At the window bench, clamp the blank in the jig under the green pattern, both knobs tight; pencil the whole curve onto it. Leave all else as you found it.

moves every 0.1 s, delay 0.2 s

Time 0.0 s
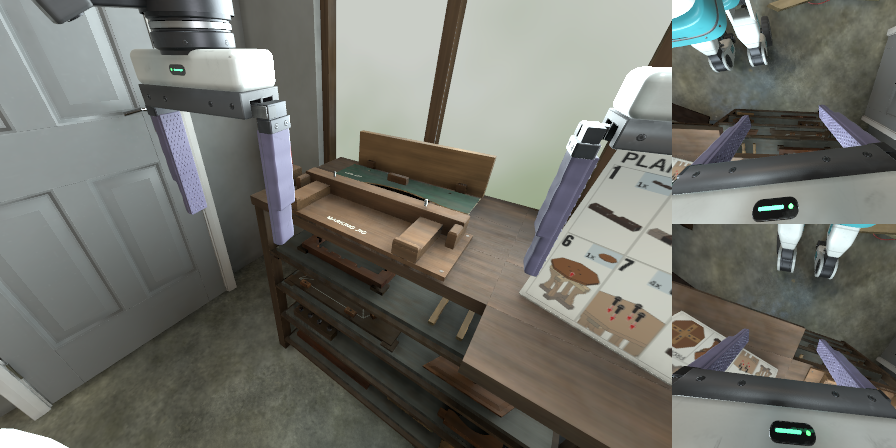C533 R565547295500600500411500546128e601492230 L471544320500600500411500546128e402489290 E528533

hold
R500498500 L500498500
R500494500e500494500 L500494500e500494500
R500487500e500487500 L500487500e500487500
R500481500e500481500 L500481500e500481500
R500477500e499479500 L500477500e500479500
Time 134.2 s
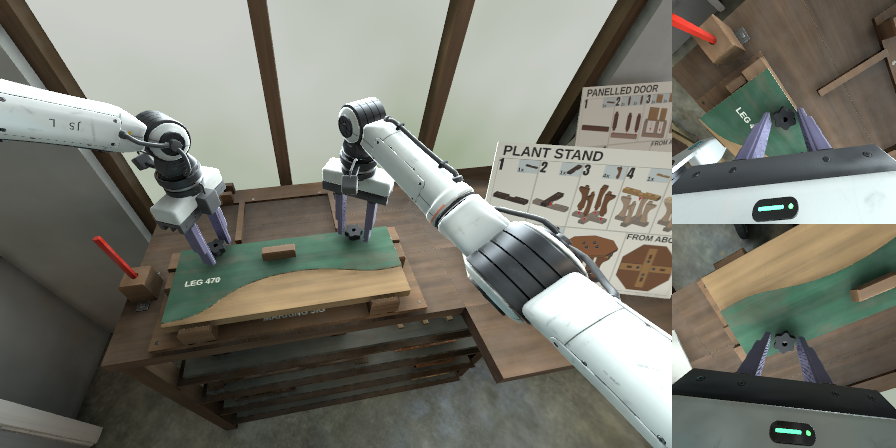C546 R510617356500600500408500538049e549560292 L437617343500600500527500596049e399510291 E506546

R500500500 L500500500
hold
R501499500500500499465 L500500499500500501465
Re502495502
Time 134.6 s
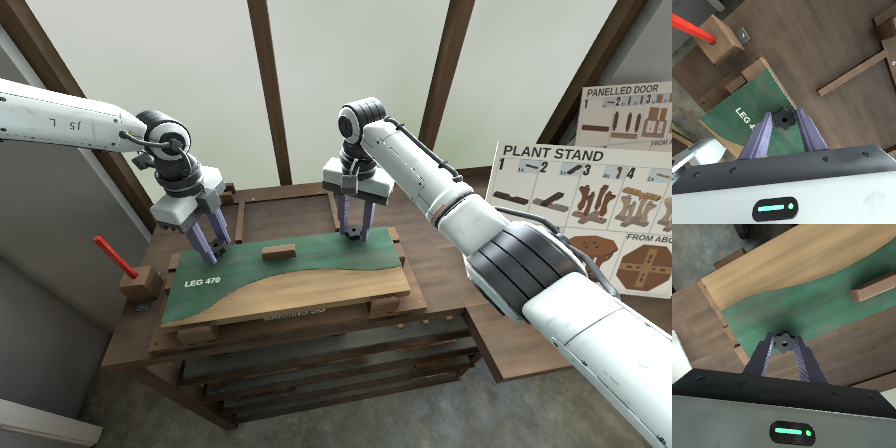C546 R510617356500600500408499538035e549560292 L437617343501600500527500596035e399510291 E506546

L500500499500500500500
hold
hold
hold
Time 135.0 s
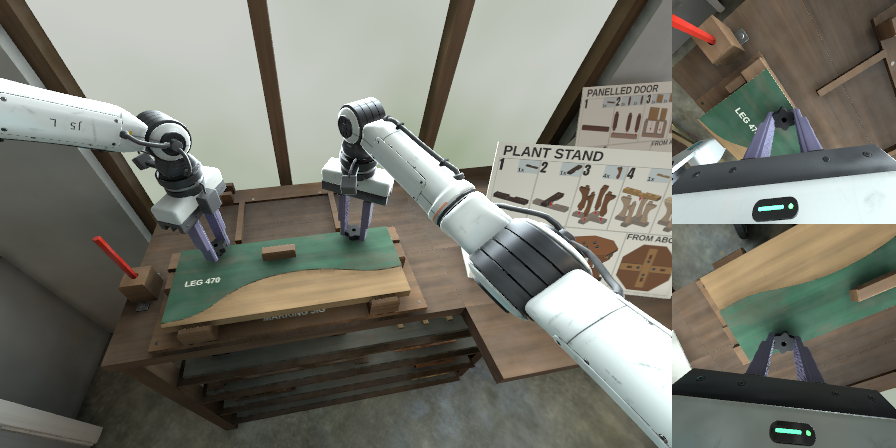C546 R510617356500600500408500538034e550559292 L437617343500600500527500596034e399510291 E506546

hold
R501499500500500500515 L500500499500500500515
hold
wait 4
R499501500500500500460 L500500501500500500460
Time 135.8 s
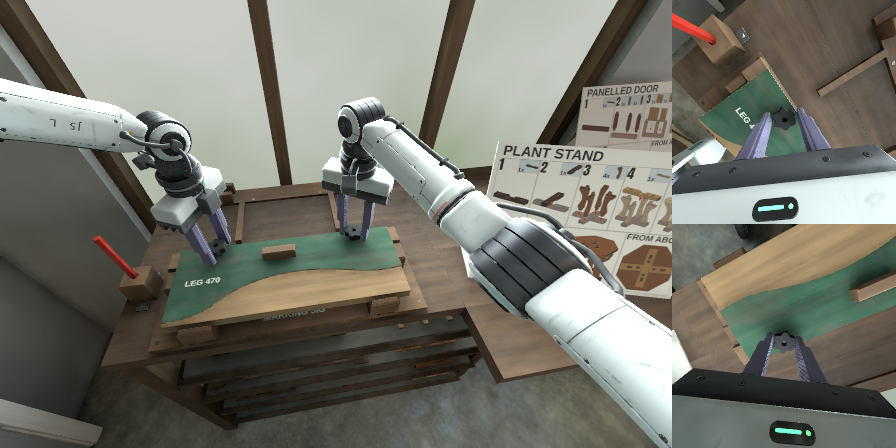C546 R510617356500600500408500538050e550559292 L437617343500600500527500596049e399510291 E506546

R499501500500500500460 L500500501500500500460
R500500499500500500460 L500500500500500500460
hold
R500500500 L500499500500500500460
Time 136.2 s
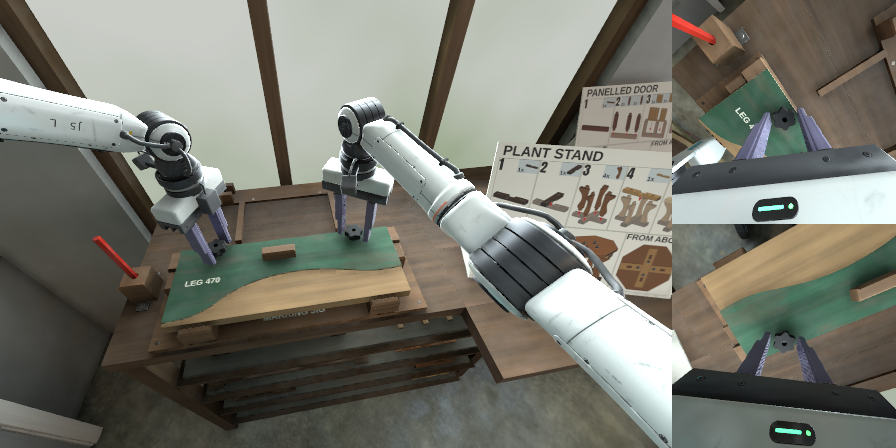C546 R510617356500600500408500538049e550559292 L437617343500600500527500596046e399510291 E506546

R500500500499500500464 L500499499500500500490
L499499500500500500490
L499499500500500500490
hold
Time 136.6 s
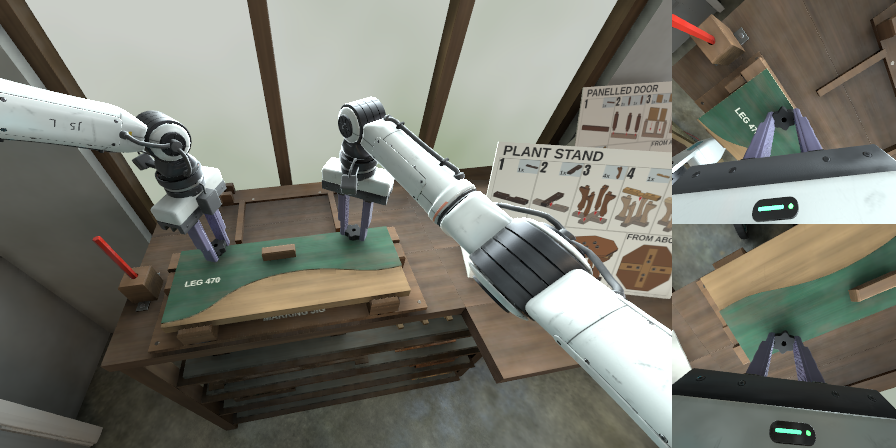C546 R510617356500600500408500538034e550559292 L437617343500600500527500596034e399510291 E506546

hold
hold
hold
R501500500500500500515 L499499500500500500515
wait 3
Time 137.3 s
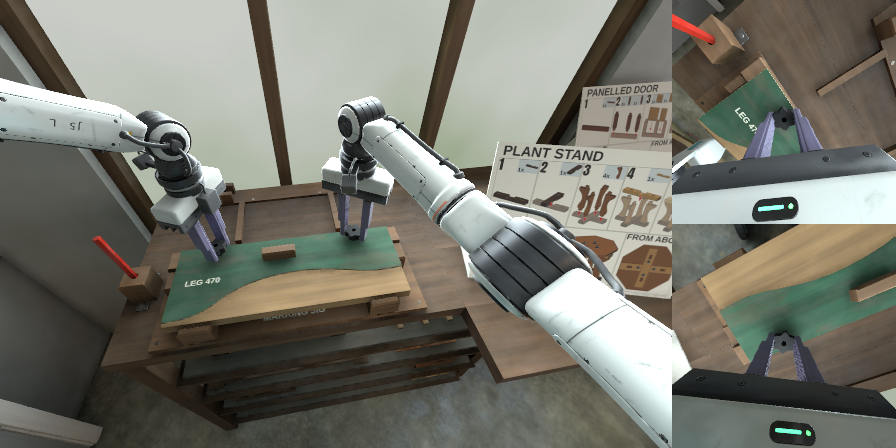C546 R510617356500600500408500538047e550559292 L437617343500600500527500596034e399510291 E506546

hold
hold
R500500500500500500460 L501500500500500500460
R500500500500500500460 L501500500500500500460
R500500500500500500460 L500500500500500500460
